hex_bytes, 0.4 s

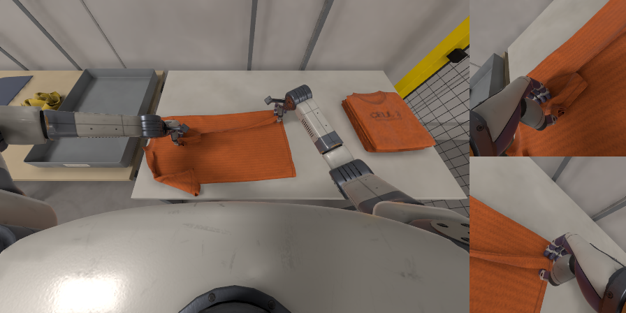R 214 612 531, 0 100 -9, 0 9 100, 30, tips 15 24 125, 21 69 125, 4 70 125, -13 70 122, -27 72 109. L -257 609 397, 0 100 -9, 0 -9 -100, 34, tips 15 -22 124, 21 -72 125, 4 -72 125, -13 -72 122, -28 -74 109. Base. Head 0 63. Camera 1458, 0 89 45, 100 0 0

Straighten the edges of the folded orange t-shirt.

8016DF81E8588027FFAE580080080080080080080080080080080080080080080083391882479E8057FBA43800800800800800800800800800800800800800800800800800800800800
